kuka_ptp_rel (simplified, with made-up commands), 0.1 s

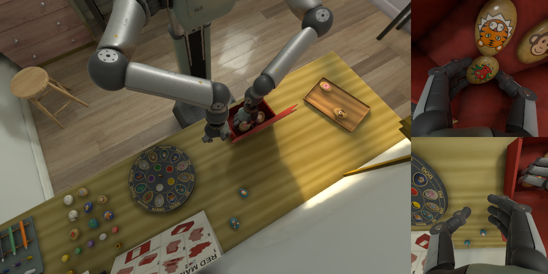R joints 104 36 -116 102 -71 8 64, 528 -202 170, 0 0 -100, -1 100 0, 31, tips 0 -25 145, 23 24 147, 0 23 147, -23 24 147. L joints 78 11 -105 87 -63 -16 41, 505 -23 27, 12 -11 -99, 54 84 -3, 53, tips 0 39 145, 23 -22 146, 0 -31 146, -23 -27 146. Torso joints 774. Base. Camera 774 -354 976, -31 13 -94, 48 88 -4

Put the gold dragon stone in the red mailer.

R: GRIP(30.7)
L: PTP_REL {A1 -0.05, A2 0.00, A3 -0.04, A4 -0.08, A5 0.07, A6 -0.01, A7 -0.08}
L: GRIP(39.2)
L: SET_thumb({thumb_x 0.0, thumb_y 5.5, thumb_z 0.5})
L: SET_index({index_x 0.0, index_y -3.1, index_z 0.5})
L: SET_middle({middle_x 0.0, middle_y -3.0, middle_z 0.5})
L: SET_ring({ring_x 0.0, ring_y -3.0, ring_z 0.5})
